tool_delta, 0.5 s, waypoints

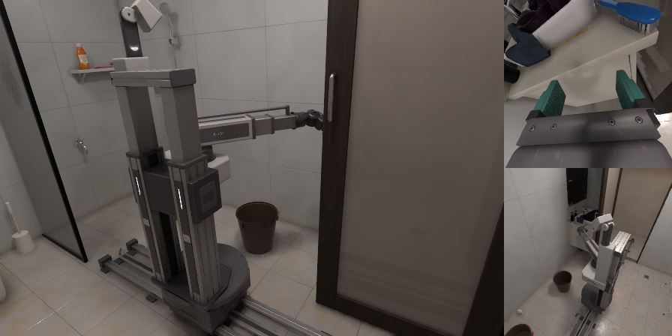R 425 376 1297, 82 39 -41, -54 32 -78, 84. Base. Camera 1228, -2 37 93, 100 5 0

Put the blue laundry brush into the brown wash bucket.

R574575550491516467500 B500500500
